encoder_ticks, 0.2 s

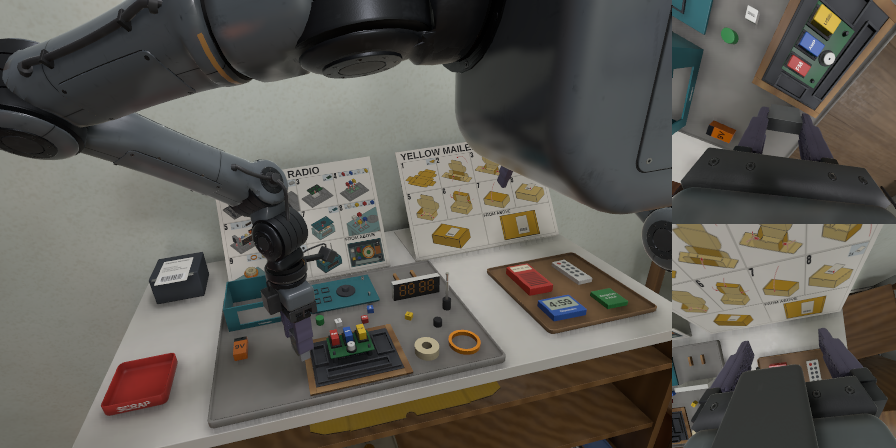R joints 8 -1 4 111 -3 -93 -1, 537 -260 214, 42 0 -91, 0 -100 0, 94. L joints 73 68 -118 120 -53 -26 -115, 284 333 86, 0 0 -100, -94 -34 0, 43. Torso joints 678. Base. Camera -278 320 557, 90 -12 -42, -18 -98 -10
2137,2032,2089,3305,2017,986,2036,94,2880,2818,702,3412,1446,1751,741,43,678,0,0,2048

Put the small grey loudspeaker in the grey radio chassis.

2137,2032,2089,3306,2017,986,2036,94,2876,2764,700,3406,1440,1739,625,33,678,0,0,2048
